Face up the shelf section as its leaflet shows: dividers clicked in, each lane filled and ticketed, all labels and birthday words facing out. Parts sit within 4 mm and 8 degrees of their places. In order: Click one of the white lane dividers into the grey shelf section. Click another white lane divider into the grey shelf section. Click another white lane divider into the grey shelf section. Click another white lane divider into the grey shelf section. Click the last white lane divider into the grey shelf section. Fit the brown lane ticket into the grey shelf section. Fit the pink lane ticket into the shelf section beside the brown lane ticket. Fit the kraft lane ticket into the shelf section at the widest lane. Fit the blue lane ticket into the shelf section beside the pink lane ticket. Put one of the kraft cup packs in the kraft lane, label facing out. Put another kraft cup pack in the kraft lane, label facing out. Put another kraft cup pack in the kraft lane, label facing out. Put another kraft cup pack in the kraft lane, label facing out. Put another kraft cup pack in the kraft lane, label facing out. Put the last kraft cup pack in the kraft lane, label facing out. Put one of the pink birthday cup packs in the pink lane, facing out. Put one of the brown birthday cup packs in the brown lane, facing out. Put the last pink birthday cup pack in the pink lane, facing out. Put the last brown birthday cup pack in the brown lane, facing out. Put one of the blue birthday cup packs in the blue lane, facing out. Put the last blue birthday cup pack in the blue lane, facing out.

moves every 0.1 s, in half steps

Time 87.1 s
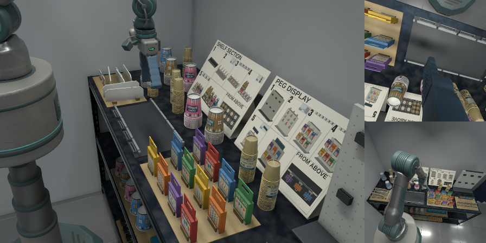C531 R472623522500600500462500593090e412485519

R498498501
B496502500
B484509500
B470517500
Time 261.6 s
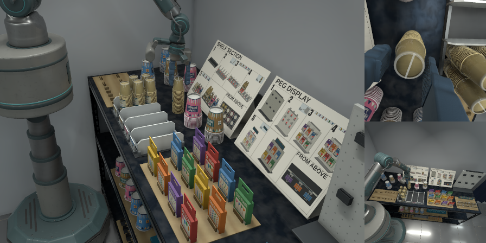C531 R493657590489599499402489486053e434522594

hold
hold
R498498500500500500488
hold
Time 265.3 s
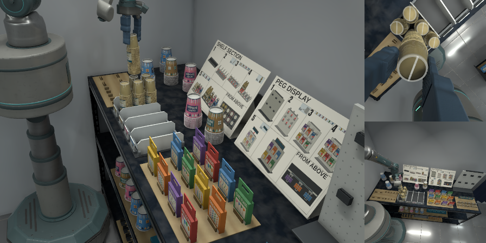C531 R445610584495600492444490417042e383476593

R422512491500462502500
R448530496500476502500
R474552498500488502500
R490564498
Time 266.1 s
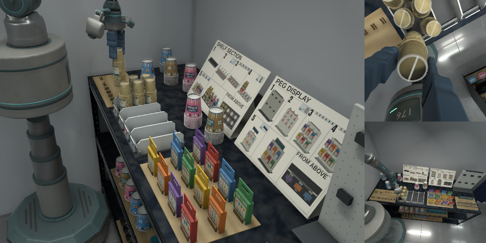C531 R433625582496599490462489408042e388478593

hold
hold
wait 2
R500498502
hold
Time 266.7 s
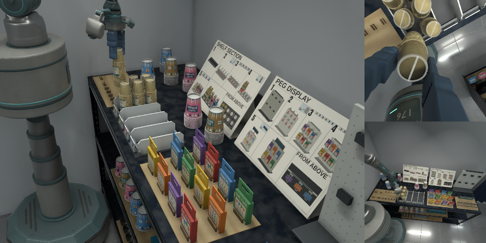C531 R433625582496599490462490408042e388478593

hold
hold
R496504499498500500500
R496514499
R496530501
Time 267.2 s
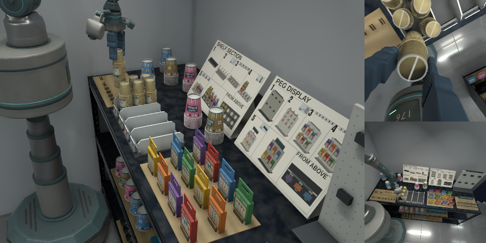C531 R433627582496599490462489408042e390479593

R498544501
R506556499
R514562495
R509556496
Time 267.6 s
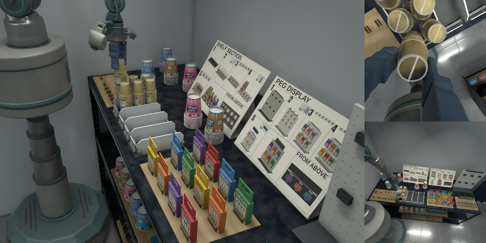C531 R435638581496599489462489408042e401486592

R500544498
R496522501
hold
hold
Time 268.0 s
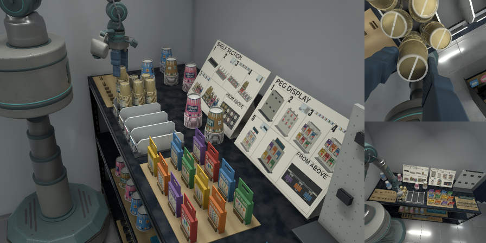C531 R435644581496599489462489408042e407490591

R498498501
hold
R498508501
R500524502
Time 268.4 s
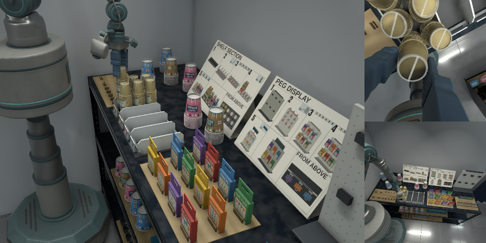C531 R435645581496599489462489408042e407490591

R500538502
R500542502
R496536501
R493528502
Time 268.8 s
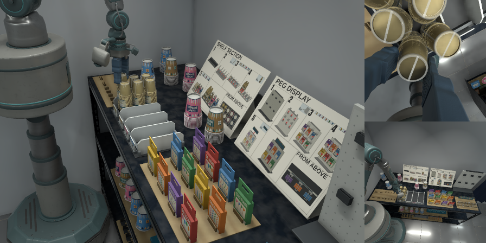C531 R436653581496599489462488408042e414497591

R493520502
R496514501
R498506500
hold
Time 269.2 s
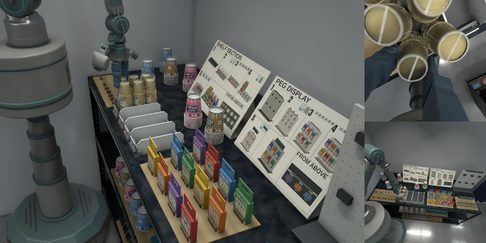C531 R435657581496599489462489408042e417499591

hold
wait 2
R496500501500502500505
hold
hold
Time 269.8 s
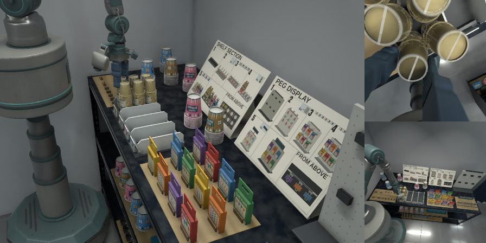C531 R435657581496599490461489409042e417499590

hold
R498498501
hold
R498488501
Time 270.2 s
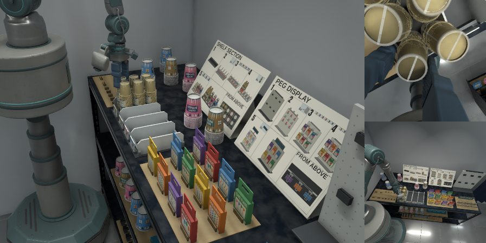C531 R435657581496599490461489409047e417500591

R496474499
R498452500
R498430500
R511430497500502500500
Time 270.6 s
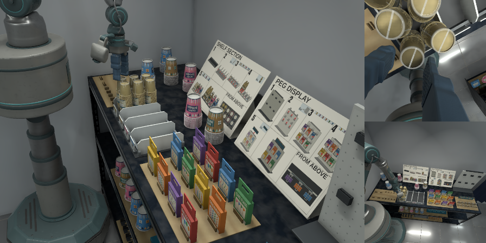C531 R435646581496599490461489409047e410493591

R533450490500508502500
R565478479500514502523
R596492468500522500500
R617498460500526500500
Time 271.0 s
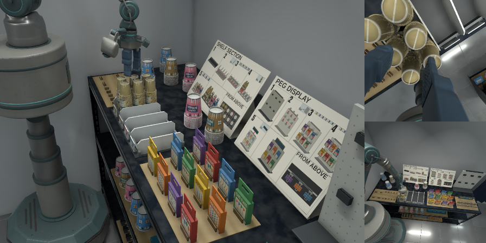C531 R451642576494599490451489414059e409492589

R623498458500528500500
R625498458498528500500
R625496458499528498500
R625498458499528498500
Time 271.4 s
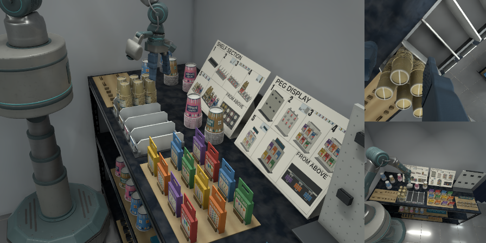C531 R477642567492599492435488425070e420503584

R625500458499528498500
R621514459499528498500
R614534462499526498500
R592546469499520498500
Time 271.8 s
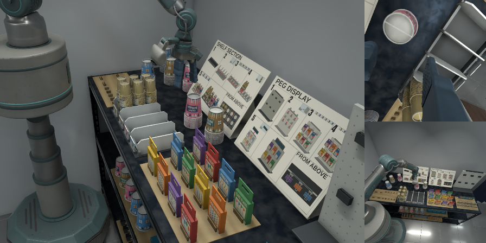C531 R501646558490599493422488439070e432521579

R564544480499514496500
R533528490499508496500
R509512496
hold
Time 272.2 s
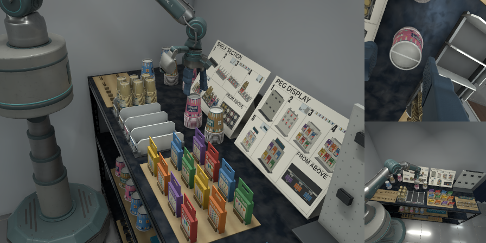C531 R508652556490599494419488443070e437532577

hold
hold
R498506500500496500500
R499518498500492500500
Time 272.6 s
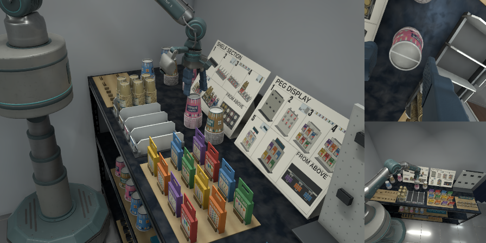C531 R508653556491599493420488442070e437533577

R499534498
R498544500
R498544501
R498532501
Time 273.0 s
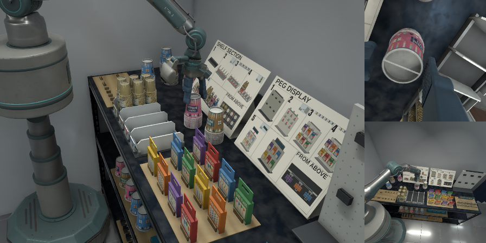C531 R508662556491599493421488440070e439539577

R499518504
R501508504
hold
hold
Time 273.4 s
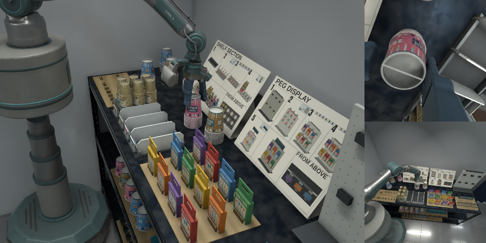C531 R508664556491599493421488440070e440541577

hold
R498496501500498498486
hold
R496496501500500500500
hold
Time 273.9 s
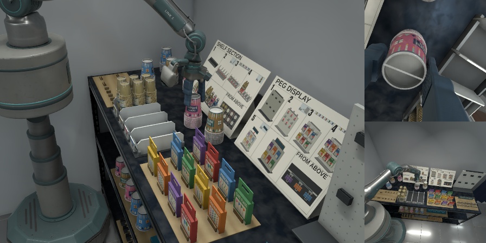C531 R508664556491599493421489440057e440541577

R498490501
R498478501
R498456501
R496434501
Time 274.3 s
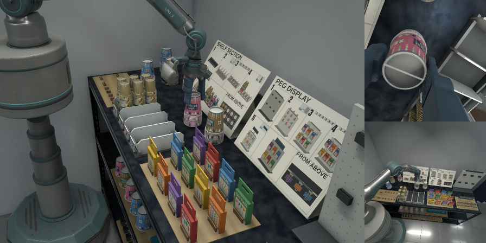C531 R508660556491599493421489440057e439538577

R498426501
R498440501
R498464501
R496484501
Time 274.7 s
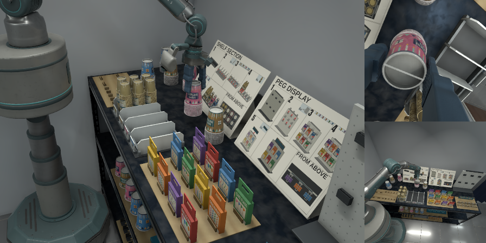C531 R508649556491599493421489440057e436531578

hold
hold
R498496500
hold
hold
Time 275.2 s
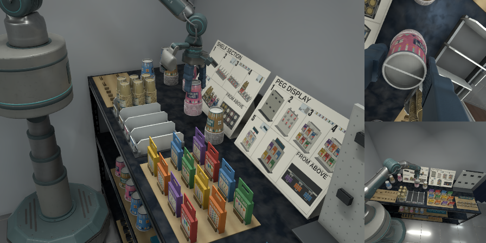C531 R508648556491599493421489440057e436531578

R486484499500508500500
R470474495500520500500
R446472487499538498500
R420482481500554500500
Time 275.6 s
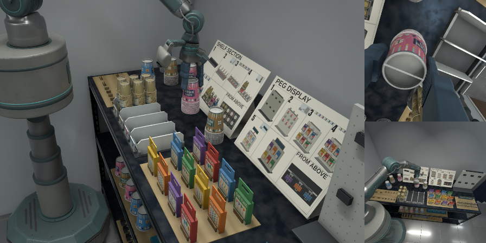C531 R503645555491599494413489451057e433525577

R401490474500570500500
R392494472500578500500
R395496475500574500500
R409496478501564502500
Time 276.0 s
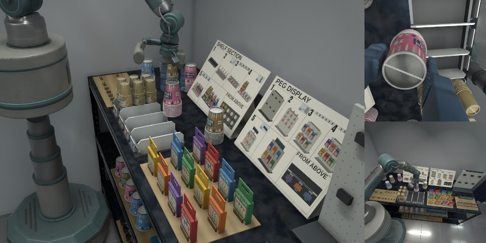C531 R483644549490599499401490500057e425513571

R434496484501548502500
R459498490500530502500
R480496497
R491498502500504500500
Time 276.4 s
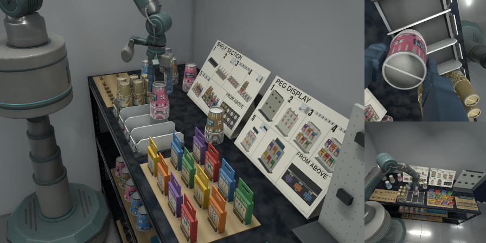C531 R473644547489599502404489524057e421509568

R498496501500500500500
hold
R498498501
R496506501
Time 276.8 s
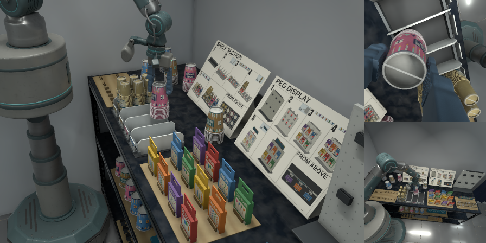C531 R473644547489599502404489524057e421509568

R493514502502498500500
R494526501
R496532501
R498522501
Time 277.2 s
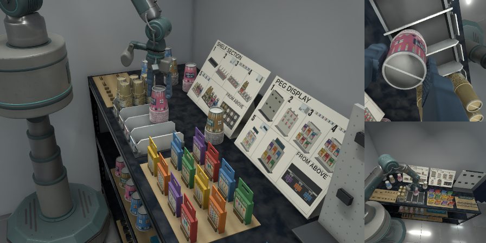C531 R473650547488599503404488523057e423512567

R498506501
hold
hold
hold
